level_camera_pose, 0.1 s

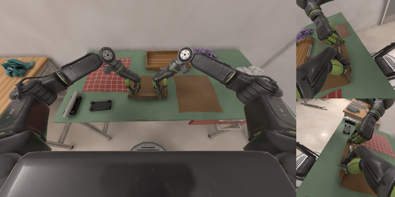R 63 453 324, -1 94 -34, -100 2 8, 0, tips 15 35 125, 22 48 125, 8 48 126, -12 47 122, -28 49 109. L -79 455 323, 0 94 -35, -100 -3 -9, 0, tips 13 -39 124, 21 -50 126, 5 -51 126, -13 -47 122, -28 -49 110. Base. Head 0 58. Camera 1388, 0 85 53, 100 0 0
R516613331499594466400502508000t500500500i500500500m500500500r500500500l500500500 L480614331500594465400497491000t500500500i500500500m500500500r500500500l500500500 B500500500 E500500

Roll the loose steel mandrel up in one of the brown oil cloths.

R516613332500593463400503508000t504534485i497483492m497490495 L480614332500593463400497491000t506469485i498519491m500510495
